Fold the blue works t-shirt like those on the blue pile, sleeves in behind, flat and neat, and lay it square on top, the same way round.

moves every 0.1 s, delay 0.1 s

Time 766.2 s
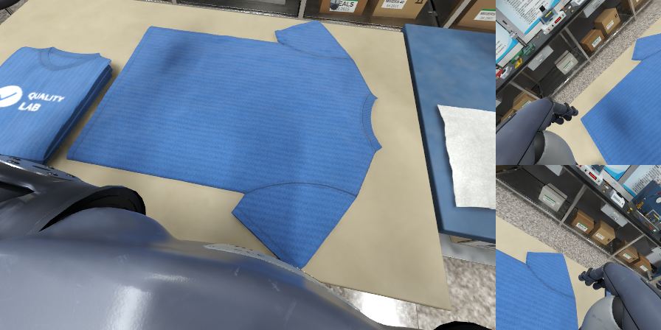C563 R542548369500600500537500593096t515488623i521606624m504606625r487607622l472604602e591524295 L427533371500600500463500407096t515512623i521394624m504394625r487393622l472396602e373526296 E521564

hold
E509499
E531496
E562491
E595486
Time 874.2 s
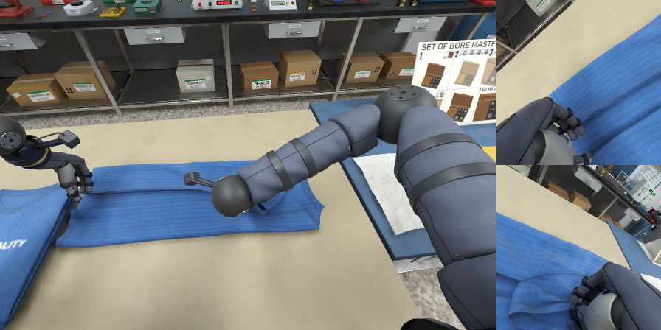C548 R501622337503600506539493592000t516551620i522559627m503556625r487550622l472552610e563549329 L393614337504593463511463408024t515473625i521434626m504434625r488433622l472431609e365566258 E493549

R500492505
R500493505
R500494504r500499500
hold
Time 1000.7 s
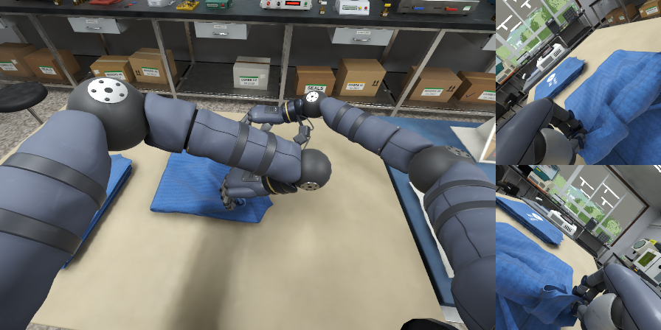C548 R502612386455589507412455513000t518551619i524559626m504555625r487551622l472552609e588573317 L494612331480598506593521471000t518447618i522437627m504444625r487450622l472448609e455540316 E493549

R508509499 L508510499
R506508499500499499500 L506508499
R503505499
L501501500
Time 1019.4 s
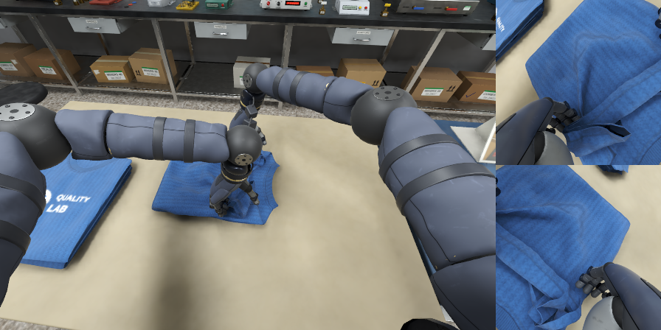C548 R504619385542591495410542511070t515504624i521589625m504589625r488590622l473589609e556550329 L496619332541591491589458481071t515496624i521411625m504410625r488410622l473412609e423548316 E493549

R511500499 L512500498
R510500499500499501500 L512500498500501500500
R511500499 L511501498
R510501499 L511501498
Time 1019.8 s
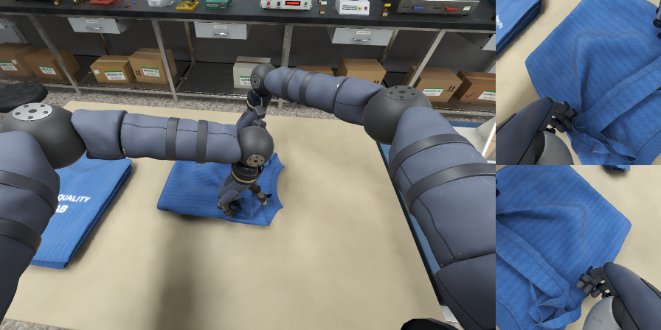C548 R509619384542591496410542510070t515504624i521589625m504589625r488590622l473589609e561550329 L501619331541591491589458480070t515496624i521410625m504411625r488410622l473412609e428548317 E493549

R510501499 L511500499500500501500
R509501499500499500500 L511500498
R509501499 L510500498
R509501499e509497498 L509500499501501500500
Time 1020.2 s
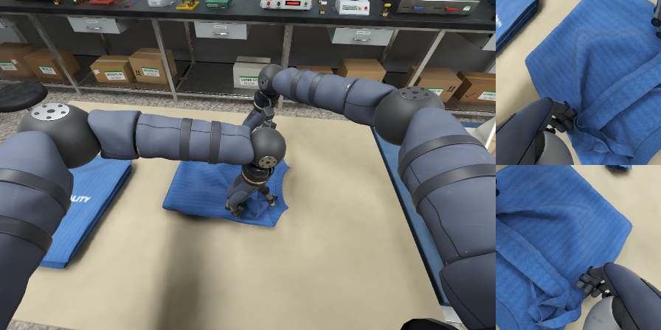C548 R513619384541591496409541509070t515504624i521589625m504589625r488590622l473589609e566550328 L506620330540591490589459480070t515496624i521410625m504411625r488410622l473412609e433549317 E493549

R508500499500500501500e508498499 L509500499e510498502
R507500500e506499499 L508500498e508496502
R504501499
L501501500
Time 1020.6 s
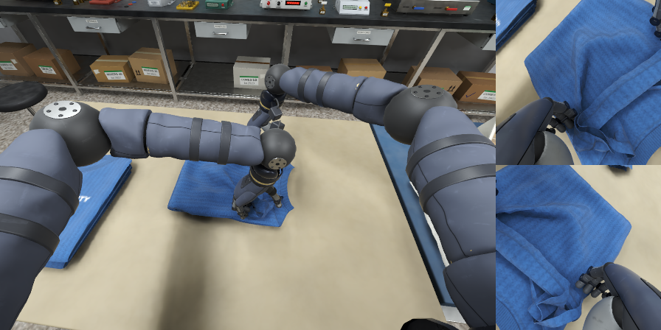C548 R517619384540591496409541509070t515504624i521589625m504589625r488590622l473589609e569549328 L510619329540591491589459479070t515496624i521410625m504411625r488410622l473412609e437548318 E493549

hold
hold
R500499500
L499500500t500495500i500505500m500504500r500504500l499501500
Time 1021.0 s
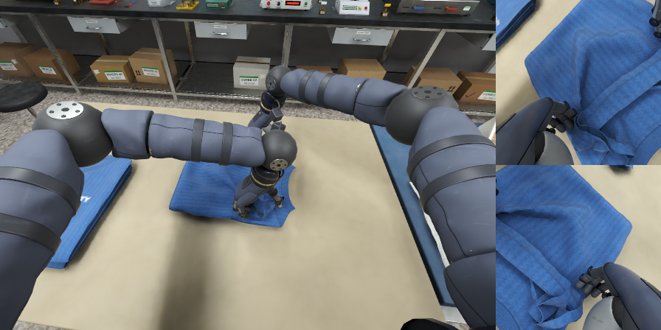C548 R517620384540591496409541509070t515504624i521589625m504589625r488590622l473589609e570549328 L510620329540591491589459479070t515496624i521410625m504411625r488410622l473412609e437548318 E493549

R498497500 L494498501500500501500t500493500i500504500m500502500r500506500l499503500
R496495500 L489497502t501479499i500511500m500505500r500506500l499503499
R494493500 L486496502500501502500t500495500i500504500m500502500r500504500
R494492500 L486495503501503502500t500503500i500500501m500502500r500499500l499496499
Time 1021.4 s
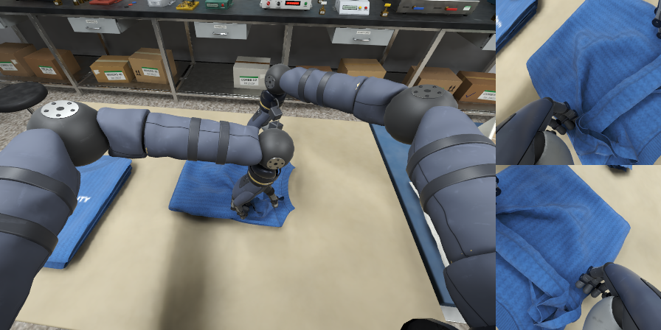C548 R516618384540591496409541509070t515504624i521589625m504589625r488590622l473589609e569549328 L507619330539592491589460479059t515488624i521416625m504414625r488416622l473417611e435548317 E493549

R495491500 L487493504501505503500i500497500l500496499
R496491499 L488491504501508503500r500498500
R495491498 L488490504501509504500t500502500
R495491498 L488489505502510504500
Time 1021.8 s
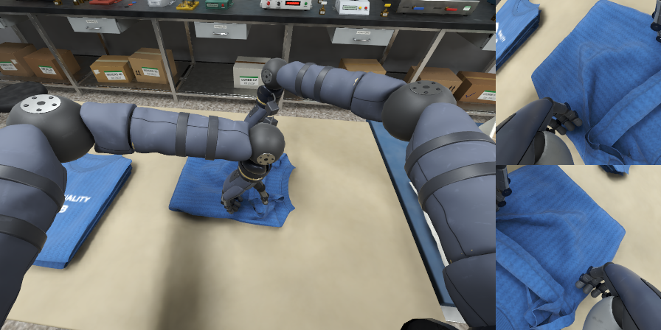C548 R514615384540591496409541509070t515504624i521589625m504589625r488590622l473589609e568547328 L502616332535593489589463471059t515490624i521416625m504415625r488415622l473414609e431545317 E493549

R496492497 L489488506502510504500
R496492495500501500500 L489488506502510504500
R497493495 L488489507502511504500
R498494496 L488491507502511504500
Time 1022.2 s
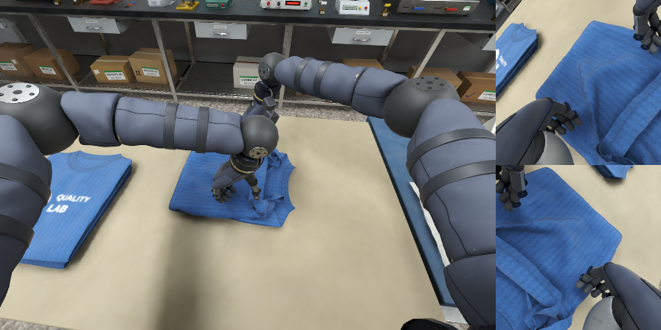C548 R512611382540591496409541510070t515504624i521589625m504589625r488590622l473589609e568545328 L496611334527595487585470457060t515491624i521416625m504415625r488415622l473413609e428540316 E493549

R498496497 L487494507502511504500
L487497508502511504500
R500500500 L486499509502511503500
L485499509503511502500e486491495
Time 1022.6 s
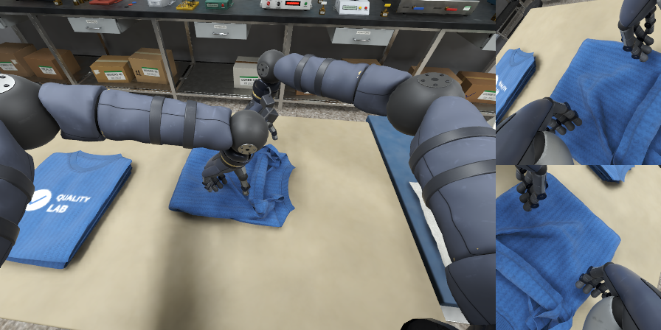C548 R511609381540591496409541510070t515504624i521589625m504589625r488590622l473589609e568544328 L490609338519597486578476442060t515491624i521416625m504415625r488415622l473413609e424537315 E493549

L484500510504512502500
R499500499 L484500511504512502500
R498500496 L484501512503512502500
R497500492500501500500 L483501513503511502500
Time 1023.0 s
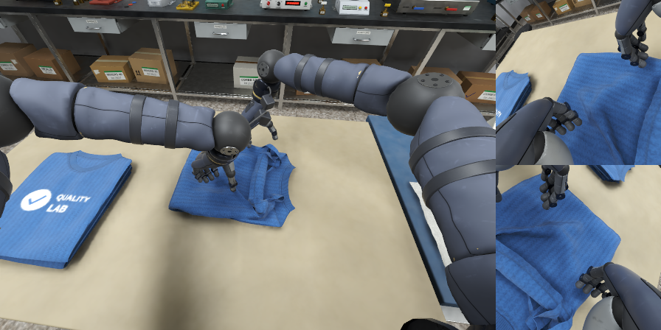C548 R511609381540591496409541510070t515504624i521589625m504589625r488590622l473589609e568544328 L483609342514598488567482428060t515491624i521416625m504415625r488415622l473413609e418534313 E493549

R497500490e503494500 L483501513503511502500
R496500489 L484501513503512502500
R496500488500500499500 L484501513504512502500
R496500488 L484501513504511502500
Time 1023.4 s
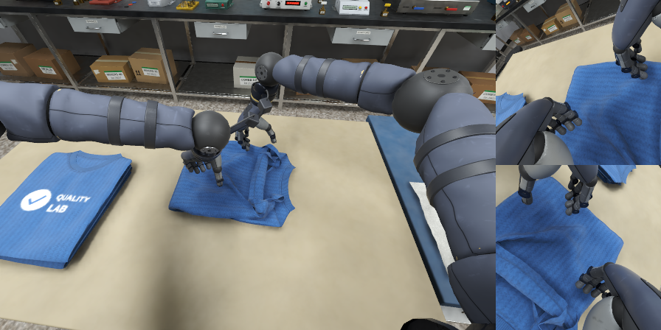C548 R510609377540591496409541511070t515504624i521589625m504589625r488590622l473589609e570543327 L476609348509599490553487416060t515491624i521416625m504415625r488415622l473413609e411534310 E493549

R496500488499501500500 L486501513503511502500
R497500487499501500500 L487502513503511502500
R497500487 L488502512503511502500
R497501487500500499500 L489502511503510502500e492498495
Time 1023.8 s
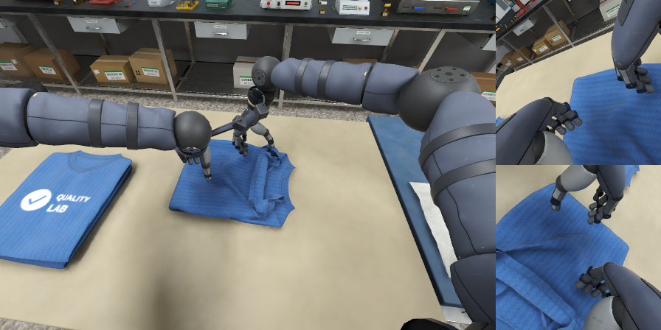C548 R508609372541591495410541511070t515504624i521589625m504589625r488590622l473589609e572542327 L469610355504600494538493408060t515491624i521416625m504415625r488415622l473413609e405534308 E493549

R498502487 L490502510503510502500
R499502488 L491503510503510502500
R499504488 L493504509503509501500
R499505488 L494505507503509501500
